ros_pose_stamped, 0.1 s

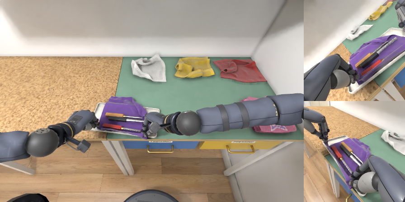R 385 56 855, -23 38 -90, 86 51 0, 0, tips 14 40 125, 21 50 125, 4 48 126, -13 47 122, -28 49 109. L 394 261 862, 22 -7 -97, -96 17 -23, 0, tips 12 -53 122, 20 -53 126, 2 -48 125, -12 -47 122, -28 -49 109. Base. Head 5 52. Camera 125 6 1401, 61 5 -79, 9 -100 0
right_pose: {position: {x: 0.3855, y: 0.0565, z: 0.8551}, orientation: {x: -0.483, y: -0.845, z: -0.112, w: 0.199}}
right_gripper: {position: 0.0000}
right_thumb: {thumb_x: 0.0137, thumb_y: 0.0402, thumb_z: 0.1250}
right_index: {index_x: 0.0208, index_y: 0.0499, index_z: 0.1255}
right_middle: {middle_x: 0.0042, middle_y: 0.0481, middle_z: 0.1260}
right_ring: {ring_x: -0.0126, ring_y: 0.0472, ring_z: 0.1216}
right_little: {little_x: -0.0280, little_y: 0.0489, little_z: 0.1088}
left_pose: {position: {x: 0.3937, y: 0.2608, z: 0.8618}, orientation: {x: -0.637, y: 0.762, z: -0.101, w: 0.063}}
left_gripper: {position: 0.0000}
left_thumb: {thumb_x: 0.0118, thumb_y: -0.0532, thumb_z: 0.1220}
left_index: {index_x: 0.0198, index_y: -0.0528, index_z: 0.1262}
left_middle: {middle_x: 0.0020, middle_y: -0.0476, middle_z: 0.1255}
left_ring: {ring_x: -0.0124, ring_y: -0.0474, ring_z: 0.1219}
left_little: {little_x: -0.0278, little_y: -0.0494, little_z: 0.1092}
base: {forward: 0.0000, left: 0.0000, turn_left: 0.000}
head: {pan: 0.086, tilt: 0.906}

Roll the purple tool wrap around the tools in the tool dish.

right_pose: {position: {x: 0.3911, y: 0.0559, z: 0.8609}, orientation: {x: -0.502, y: -0.837, z: -0.111, w: 0.189}}
right_gripper: {position: 0.0001}
right_thumb: {thumb_x: 0.0173, thumb_y: 0.0632, thumb_z: 0.1156}
right_index: {index_x: 0.0193, index_y: 0.0385, index_z: 0.1209}
right_middle: {middle_x: 0.0048, middle_y: 0.0407, middle_z: 0.1220}
right_ring: {ring_x: -0.0126, ring_y: 0.0480, ring_z: 0.1216}
right_little: {little_x: -0.0280, little_y: 0.0488, little_z: 0.1087}
left_pose: {position: {x: 0.4009, y: 0.2626, z: 0.8695}, orientation: {x: -0.646, y: 0.757, z: -0.086, w: 0.042}}
left_thumb: {thumb_x: 0.0171, thumb_y: -0.0666, thumb_z: 0.1163}
left_index: {index_x: 0.0192, index_y: -0.0362, index_z: 0.1194}
left_middle: {middle_x: 0.0042, middle_y: -0.0410, middle_z: 0.1225}
left_ring: {ring_x: -0.0123, ring_y: -0.0479, ring_z: 0.1219}
left_little: {little_x: -0.0277, little_y: -0.0494, little_z: 0.1092}
